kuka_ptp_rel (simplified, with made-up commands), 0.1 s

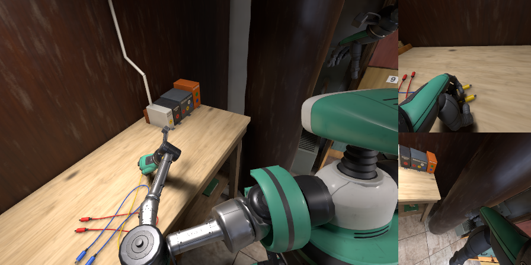R joints 157 51 -86 100 -76 105 -129, 422 -188 398, 0 0 -100, 100 0 0, 96, tips 15 -12 123, 21 106 124, 4 106 125, -13 107 122, -28 104 102. L joints 116 104 -104 121 45 -77 114, 467 534 36, 43 -5 -90, -12 -99 0, 15, tips 17 -26 106, 17 -68 108, 6 -44 74, -10 -40 66, -21 -39 59. Torso joints 162. Base. Camera -179 398 678, 79 -9 -61, -17 -98 -6

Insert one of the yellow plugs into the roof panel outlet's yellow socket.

L: PTP_REL {A1 -0.36, A2 0.11, A3 -0.33, A4 -0.25, A5 -0.27, A6 0.70, A7 0.29}
